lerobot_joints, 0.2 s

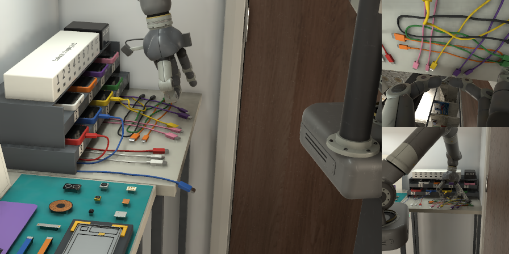R joints -21 44 40 90 -50 86 60, 402 399 908, -18 -20 -96, 95 -30 -12, 14, tips 0 -20 158, 30 124 158, 0 18 160, -30 125 157. Torso joints 708. Base. Camera -944 607 1415, 90 -17 -39, -17 -99 4
{"j1.pos": -21.3, "j2.pos": 43.5, "j3.pos": 40.4, "j4.pos": 90.4, "j5.pos": -50.3, "j6.pos": 86.2, "j7.pos": 60.0, "grip.pos": 9, "thumb_x.pos": 0.0, "thumb_y.pos": -19.9, "thumb_z.pos": 157.8, "index_x.pos": 30.3, "index_y.pos": 123.6, "index_z.pos": 158.0, "middle_x.pos": 0.0, "middle_y.pos": 17.7, "middle_z.pos": 159.9, "ring_x.pos": -30.3, "ring_y.pos": 124.7, "ring_z.pos": 157.0, "t1.pos": 708.1, "forward.pos": 0.0, "left.pos": 0.0, "turn_left.pos": 0.0}

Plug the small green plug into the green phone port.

{"j1.pos": -22.7, "j2.pos": 45.4, "j3.pos": 39.8, "j4.pos": 90.3, "j5.pos": -50.4, "j6.pos": 84.2, "j7.pos": 62.1, "grip.pos": 10, "thumb_x.pos": 0.0, "thumb_y.pos": -20.3, "thumb_z.pos": 157.7, "index_x.pos": 30.3, "index_y.pos": 126.1, "index_z.pos": 155.6, "middle_x.pos": 0.0, "middle_y.pos": 18.1, "middle_z.pos": 159.7, "ring_x.pos": -30.3, "ring_y.pos": 125.1, "ring_z.pos": 156.7, "t1.pos": 708.1, "forward.pos": 0.0, "left.pos": 0.0, "turn_left.pos": 0.0}
